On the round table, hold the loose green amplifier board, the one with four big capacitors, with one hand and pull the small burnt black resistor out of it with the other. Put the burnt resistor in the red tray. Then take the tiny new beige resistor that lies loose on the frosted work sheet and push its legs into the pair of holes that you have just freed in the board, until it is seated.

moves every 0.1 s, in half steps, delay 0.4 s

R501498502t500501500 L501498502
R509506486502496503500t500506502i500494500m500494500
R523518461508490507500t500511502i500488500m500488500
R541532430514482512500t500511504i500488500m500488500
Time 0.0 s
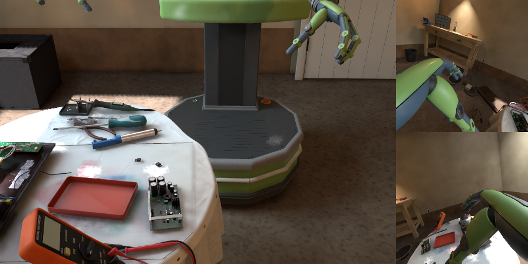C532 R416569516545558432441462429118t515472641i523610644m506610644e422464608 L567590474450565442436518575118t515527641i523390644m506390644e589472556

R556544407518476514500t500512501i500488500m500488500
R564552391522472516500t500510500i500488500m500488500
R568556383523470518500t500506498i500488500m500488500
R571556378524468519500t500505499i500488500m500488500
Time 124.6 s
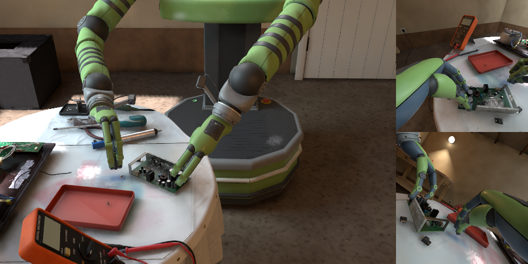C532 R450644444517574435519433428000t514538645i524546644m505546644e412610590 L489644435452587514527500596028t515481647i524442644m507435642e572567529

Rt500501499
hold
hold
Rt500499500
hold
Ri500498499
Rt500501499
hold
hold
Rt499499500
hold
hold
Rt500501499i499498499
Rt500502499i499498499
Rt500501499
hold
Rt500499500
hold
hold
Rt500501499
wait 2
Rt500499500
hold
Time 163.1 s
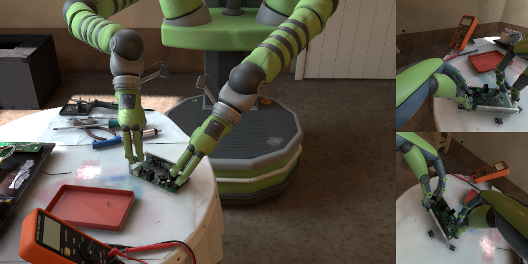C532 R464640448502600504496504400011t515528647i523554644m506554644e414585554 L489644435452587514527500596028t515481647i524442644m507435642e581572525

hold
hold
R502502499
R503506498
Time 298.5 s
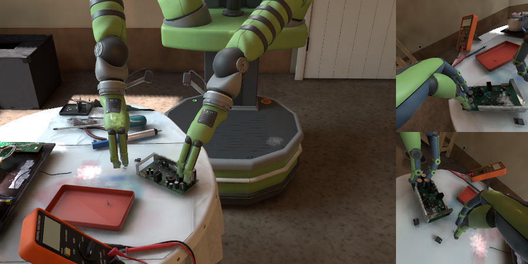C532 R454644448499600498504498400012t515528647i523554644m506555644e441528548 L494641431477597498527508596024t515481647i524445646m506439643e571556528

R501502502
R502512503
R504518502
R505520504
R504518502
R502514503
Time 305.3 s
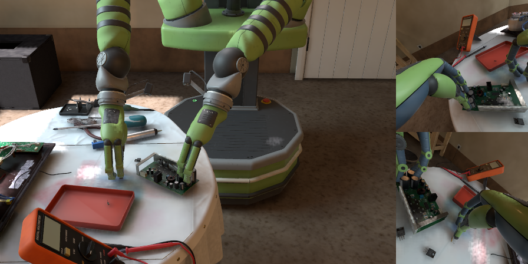C532 R452648442496600494499494400012t515527646i523555644m506555644e451531543 L494641431477597498527508596024t515481647i524445646m506439643e571556528

hold
R499498506
R499498506
R498498507
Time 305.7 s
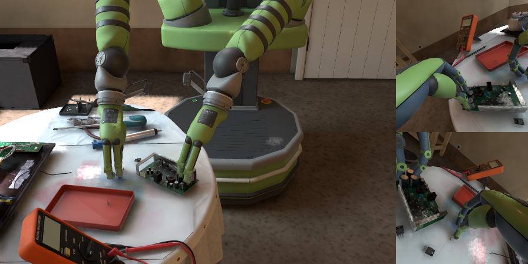C532 R451648442496600494499494400012t515527646i523555644m506555644e451531544 L494641431477597498527508596024t515481647i524445646m506439643e571556528

R499498508
hold
R500498507
hold
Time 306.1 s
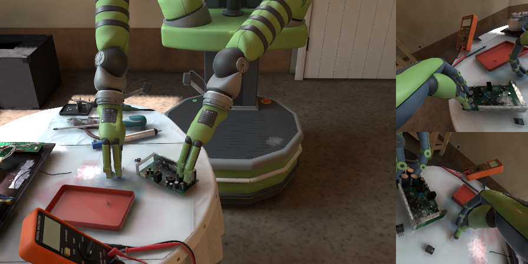C532 R450648443496600495499494400012t515528646i523555644m506555644e451531544 L494641431477597498527508596024t515481647i524445646m506439643e571556528

R500498507
R500498507
R500498507
R500498507
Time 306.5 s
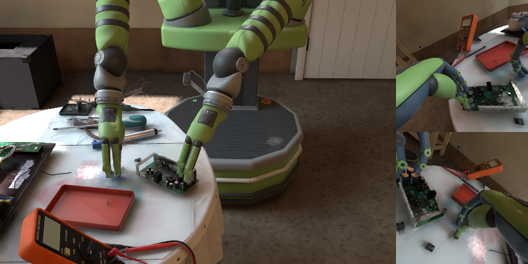C532 R450648444496600494499494400012t515528646i523555644m506555644e452530544 L494641431477597498527508596024t515481647i524445646m506439643e571556528

R500498507
R503498508
R503498508t499499500
hold
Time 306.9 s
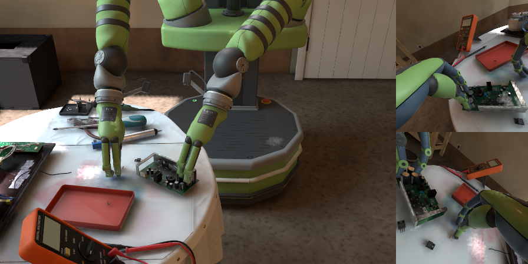C532 R450648445496600494499494400012t515528646i523555644m506555644e453529544 L494641431477597498527508596024t515481647i524445646m506439643e571556528

R502498506
R503498508
Rt501500500
R503498508
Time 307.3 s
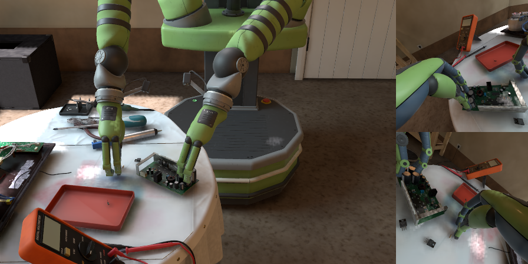C532 R450648445496600494499494400012t515527646i523555644m506555644e455528544 L494641431477597498527508596024t515481647i524445646m506439643e571556528

R503498508
hold
R505498506
R505498506
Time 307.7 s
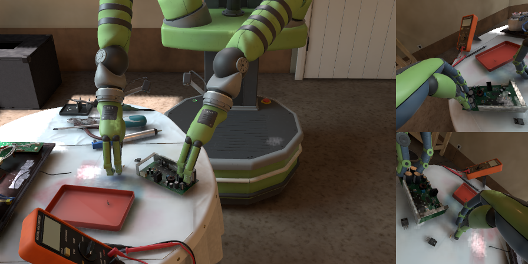C532 R450648446496600494499494400013t515527646i523555644m506555644e457528544 L494641431477597498527508596024t515481647i524445646m506439643e571556528

hold
R504496505
R501492504
R501484504
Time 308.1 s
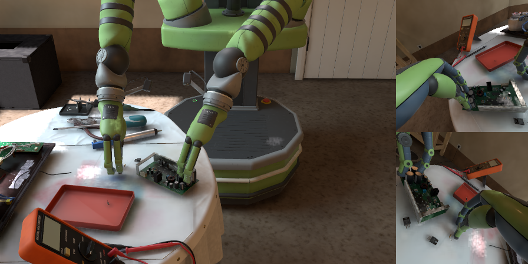C532 R451648447496600494499494400012t515527646i523555644m506555644e459527544 L494641431477597498527508596024t515481647i524445646m506439643e571556528

R500478503
R498480501
hold
hold
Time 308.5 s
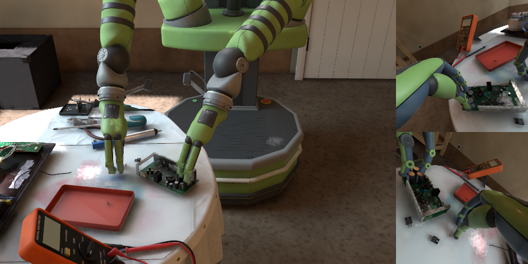C532 R451647447496600494499494400012t515527646i523555644m506555644e459526544 L494641431477597498527508596024t515481647i524445646m506439643e571556528

hold
hold
hold
hold
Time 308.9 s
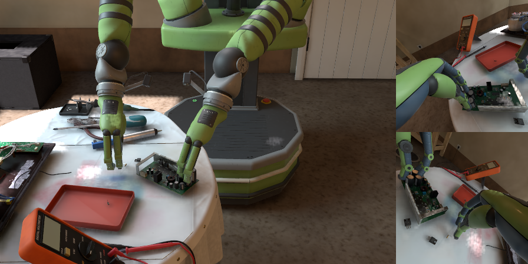C532 R451645447496600494499494400012t515527646i523555644m506555644e456525545 L494641431477597498527508596024t515481647i524445646m506439643e571556528

hold
hold
hold
hold
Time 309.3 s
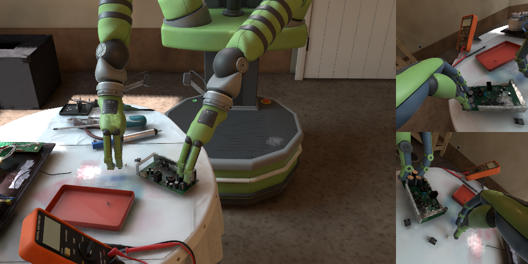C532 R451645447496600494499494400012t515527646i523555644m506555644e456525545 L494641431477597498527508596024t515481647i524445646m506439643e571556528

hold
hold
hold
hold
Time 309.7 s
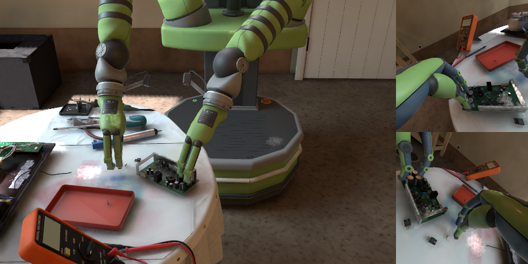C532 R451645447496600494499494400012t515527646i523555644m506555644e456525545 L494641431477597498527508596024t515481647i524445646m506439643e571556528

hold
hold
hold
R504498505500490500500 L503496500
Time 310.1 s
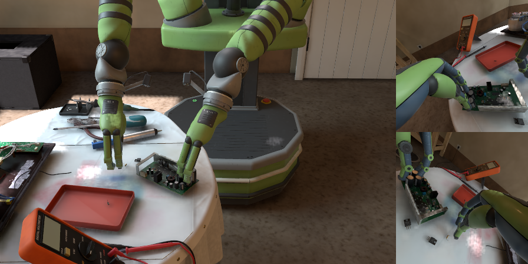C532 R451645447496600494499494400012t515527646i523555644m506555644e456525545 L494641431477597498527508596024t515481647i524445646m506439643e571556528

R506498505503480500500 L506496498
R505494506503470500500 L511498494
R505490506503464500500 L514498492
R505486506503460500500 L518498491
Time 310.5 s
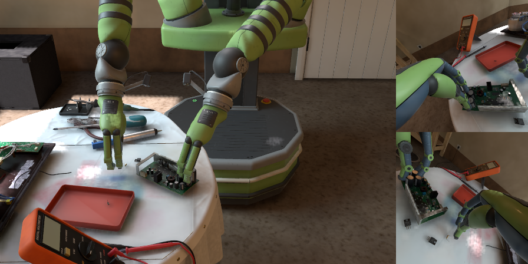C532 R451645447496600495499494400012t515527646i523555644m506555644e455525545 L494641431477597498527508596024t515481647i524445646m506439643e571556528

R506486505504458499500 L520496490
R506488508504456499500 L519496489
R506488508504454499500 L517496490
R508488507504454499500 L516498491
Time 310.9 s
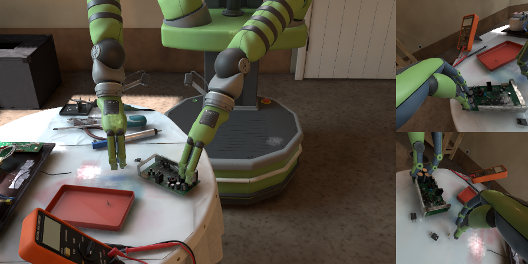C532 R452645448495600496516497401012t515527646i523555644m506555644e432533550 L496641430477597498527508596024t515481647i524445646m506439643e572557527

R508488507504454499500 L514496495
R508490507504456499500 L508496497
R508490507504456499500
R508494507504458499500
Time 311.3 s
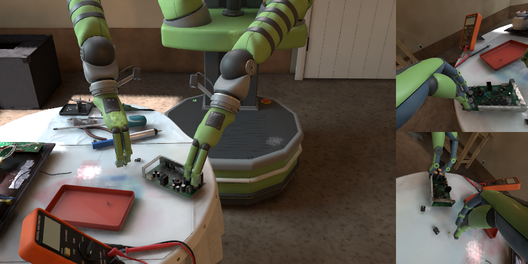C532 R453643449496600498540500408012t515527646i523555644m506555644e416546555 L498641428477597498527508596024t515481647i524445646m506439643e573559527

R506498505504460499500
R506506505503470500500
R505514504503482500500
R504516502500492500500
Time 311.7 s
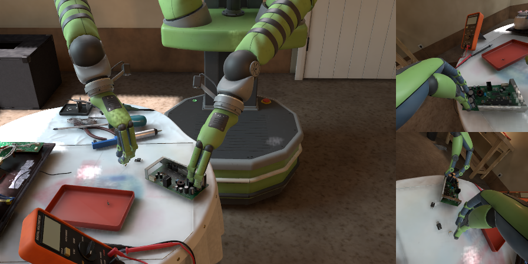C532 R453642450496600500562502422012t515527646i523555644m506555644e412557555 L499641427477597498527508596024t515481647i524445646m506439643e574560527

R501514502
R501508502
hold
hold
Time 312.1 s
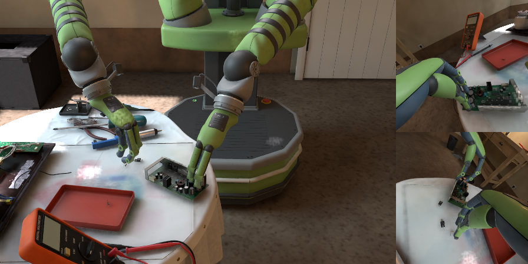C532 R454643451497600501574503433012t515527646i523555644m506555644e413562554 L499641427477597498527508596024t515481647i524445646m506439643e574560527

hold
R503504500
R503510500500502500500
R503514500500504500500
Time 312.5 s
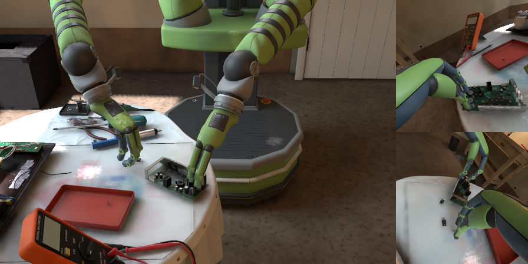C532 R454645451497600501574503433012t515527646i523555644m506555644e413563554 L499641427477597498527508596024t515481647i524445646m506439643e574560527

R501512502
R502510503
R501506502501502502500
R501504502
hold
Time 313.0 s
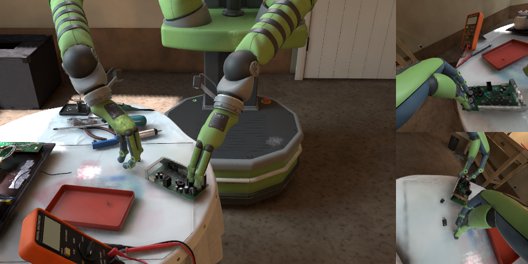C532 R454647451497600501573503432012t515527646i523555644m506555644e413564554 L499641427477597498527508596024t515481647i524445646m506439643e574560527

hold
R501500502t500503500i500497500m500497500
Rt500505500i500495500m500495500
Ri500495500m500495500
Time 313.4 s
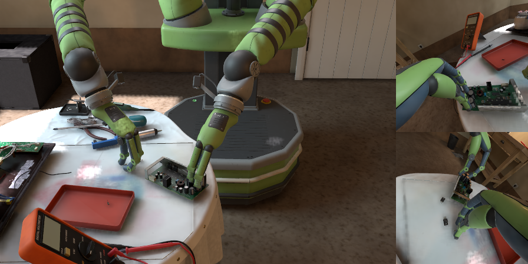C532 R454648451497600501573503432012t515527646i523554644m506555644e413564553 L499641427477597498527508596024t515481647i524445646m506439643e574560527

Rt500505500i500495500m500495500
Ri500495500m500495500
Rt500505500i500495500m500495500
Ri500497500
hold
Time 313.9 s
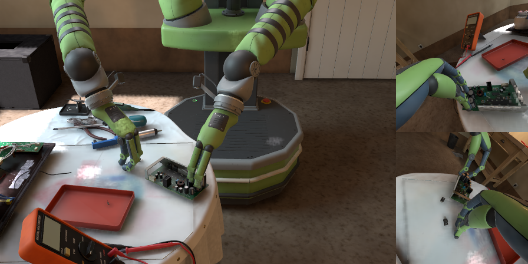C532 R454649451496600501573504431004t515530646i523549644m506549644e413564553 L499641427477597498527508596024t515481647i524445646m506439643e574560527

hold
Rt500504499
Rt500501500i500499499m500499499
Rt500505500i499496499m500498499
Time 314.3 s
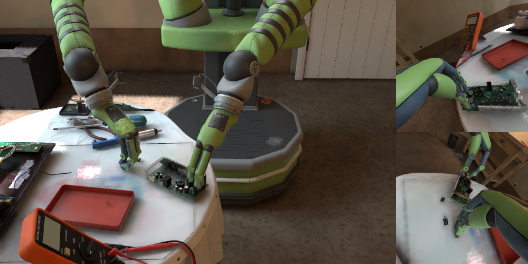C532 R454648451496600502573504431000t515531646i523545644m506544644e413564553 L499641427477597498527508596024t515481647i524445646m506439643e574560527

Rt501509500i499495498
Rm500498499
Rt501506499i499497498m500499499
Ri499496498m500497499
R501500502t501507499
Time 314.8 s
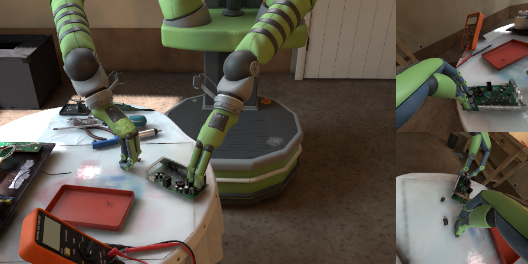C532 R454649451496600502573504431000t515532646i523544644m506544643e413564553 L499641427477597498527508596024t515481647i524445646m506439643e574560527

R500498503t500505500i499496499
Rt500506500
Ri498495499m500497499
R500500503t501507500i499497498m500499499
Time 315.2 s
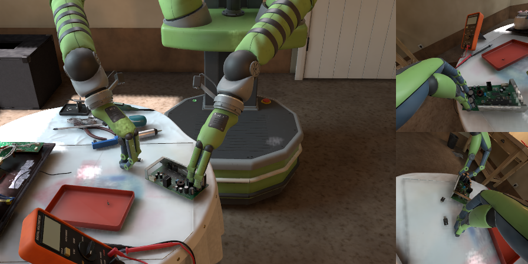C532 R454649451496600502573504431000t515533646i523543643m506543643e413564553 L499641427477597498527508596024t515481647i524445646m506439643e574560527

Rt501508500
R500500503t501509499i499496497
Ri498494498m499496499
hold
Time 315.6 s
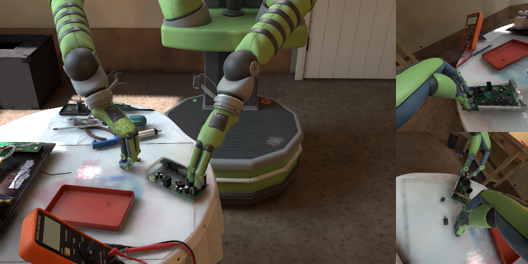C532 R454648451496600501573504432000t514533646i523543644m506543644e413564553 L499641427477597498527508596024t515481647i524445646m506439643e574560527

Rt501505500i498495499
Rt501506500
Ri499495498
hold
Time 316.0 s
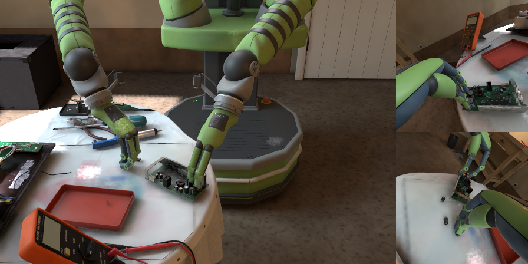C532 R454649451496600501573504431000t515534646i523543644m506543644e413564554 L499641427477597498527508596024t515481647i524445646m506439643e574560527

hold
R501498502
R501496502
hold
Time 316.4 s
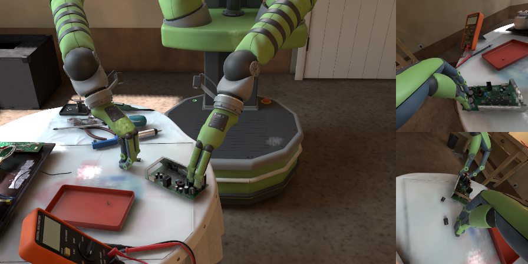C532 R454648451496600501573504431000t514533646i523542644m506542644e413564554 L499641427477597498527508596024t515481647i524445646m506439643e574560527

R500494503498506501500e495502504
R500494503497512500500t501508500i498498498m500500499e495492504
R498494501497520500500
R497496500500524500500t501509499i498497497
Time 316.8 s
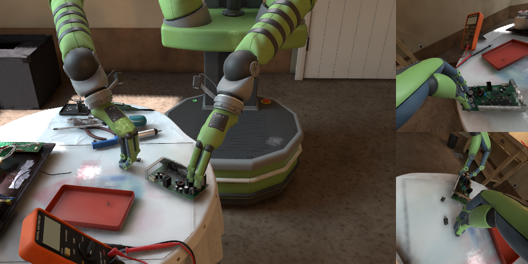C532 R454648451496600501573504431000t515533646i524542644m506542644e413564554 L499641427477597498527508596024t515481647i524445646m506439643e574560527

R498496501500528500500
R496496501500530500500
R497496502500532500500i499495498
R496496501500534500500e515460497
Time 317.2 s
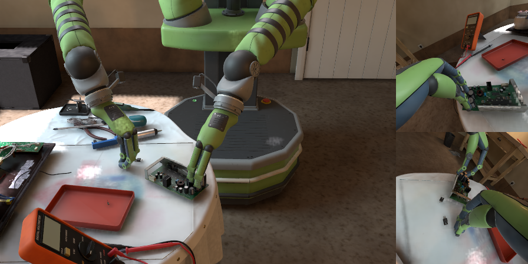C532 R454648451497600501567503426000t515535646i523544644m506544644e412561555 L499641427477597498527508596024t515481647i524445646m506439643e574560527

R496498501500534500500
R496498501500536500500t501504500i499497499m500499499
R496498501498538501500t501502500i499498499
R497496502498540501500
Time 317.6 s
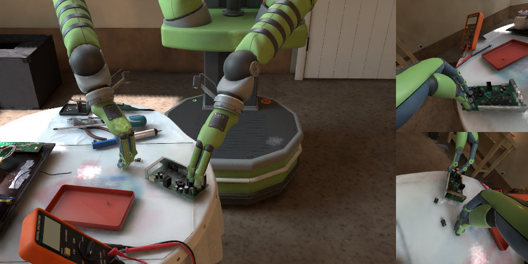C532 R453648451497600502553503415000t514535646i523544643m506544644e414554554 L499641427477597498527508596024t515481647i524445646m506439643e574560527

R496496501498540501500t501506500i499496498m500498499
R494496502500542500500t501508500i499495498
R493496500500542500500
R494498502500544500500
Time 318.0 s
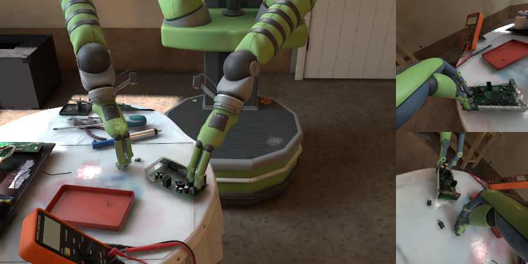C532 R452648451498600502534503406000t515535646i523544644m506544643e420544553 L499641427477597498527508596024t515481647i524445646m506439643e574560527

R494496502501544502500e587456476
R492496503500546503500e586464479
R492496503500546503500t500502500i499498499m500499500e580472481
R492496503498546501500e576482481
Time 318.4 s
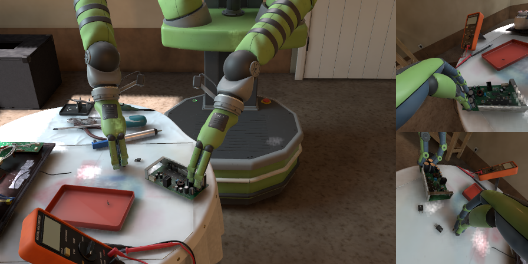C532 R451648451499600503508503400000t515536646i523544644m506544644e432534550 L499641427477597498527508596024t515481647i524445646m506439643e574560527

R494496502498546501500t500502499i500498499 L501496504
R492496503500546500500m500499499 L498496507
R492496503500546500500 L492496509
R492496503500546500500t500502500 L487496512
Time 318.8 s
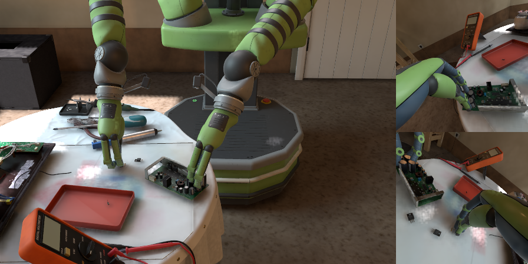C532 R450648451499600503485503401000t514535646i523545644m506544644e446528547 L499641427477597498527508596024t515481647i524445646m506439643e574559527

R495498504500546503500t501502500i499498499 L480498517
R495498504500544503500 L478498521
R495498506501542502500 L475498523
R494498505500542500500 L472496526
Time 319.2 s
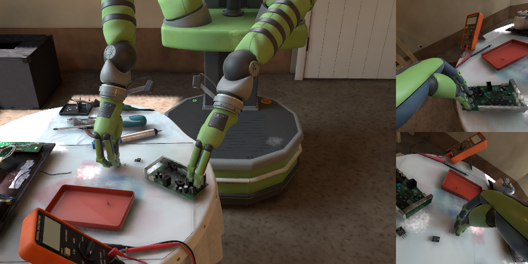C532 R448648452501600503456503410000t515535646i524545644m506544644e454527545 L498641428477597498527508596024t515481647i524445646m506439643e573559527

R494498505500542500500 L472496523
R496498505500540500500 L475496521
R496498505501538502500 L480496517
R496496505500536503500 L485496513
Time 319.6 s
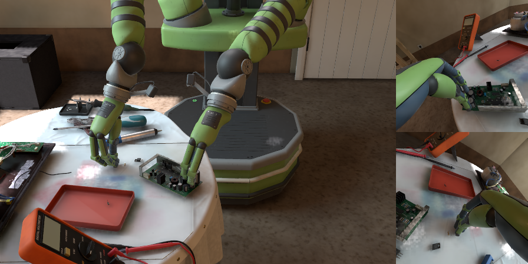C532 R447648452501600504437503422000t515535646i523545644m506544644e459528543 L495641431476597498527508596024t515481647i524445646m506439643e570556528

R496498505498534501500 L493498510
R496498505500534500500 L498502507
R496498505500532500500 L501506504
R498496504500530500500 L500508503
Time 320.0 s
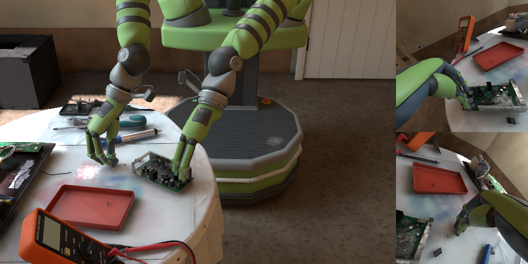C532 R446648452502600503421503439000t515535646i523545644m506544644e462530542 L490641434477597498527508596024t515481647i524445646m506439643e568554529

R498498504500528500500 L500506503
R498498504500526500500 L501504502
R498498504501520502500e498520491
R498498501501512502500
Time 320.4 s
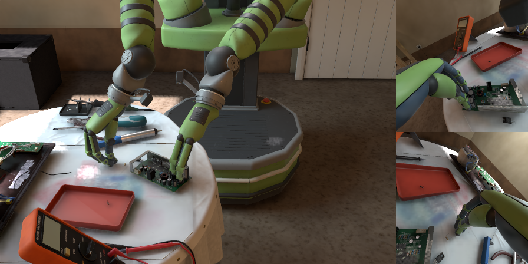C532 R445648453502600503410503456000t515535646i523545644m506544644e464532540 L490642435476597498527508596024t515481647i524445646m506439643e567555529

R498498501
R501498502500502500500
hold
hold
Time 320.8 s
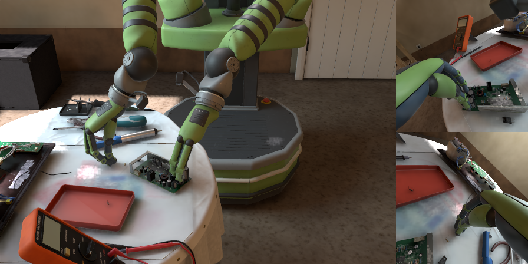C532 R445648453502600503405503469000t515535646i523545644m506544644e465535539 L490643435476597498527508596024t515481647i524445646m506439643e567555529

R503490500
R506482501498498501500t500501500i499499499m500501500
R513482498498496501500t500499500i500503500m500504500
R520488497498492504500t500497500i500505500m500506500
R526496495498492504500
